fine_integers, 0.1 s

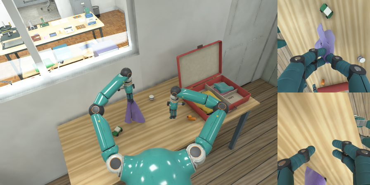R 471 -169 222, 1 10 -100, -100 1 -1, 35, tips 0 -27 145, 12 25 147, -12 26 147. L 521 124 377, 0 0 -100, 100 7 0, 0, tips 0 13 145, 12 -2 147, -12 -3 146. Base. Camera -478 44 1334, 74 1 -67, -7 -99 -9
47143,-16929,22196,-21581,21757,978,3500,0,-2659,14534,1152,2539,14662,-1152,2564,14657,52146,12352,37692,21396,23001,86,0,0,1259,14504,1152,-249,14680,-1151,-258,14596,0,0,0

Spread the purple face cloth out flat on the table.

47134,-16691,22091,-21365,21550,1485,3525,0,-2668,14530,1152,2555,14656,-1152,2535,14648,51870,12094,37679,23136,21266,77,2,0,-1706,12712,1152,2237,13160,-1151,1892,13243,-3,-1,0
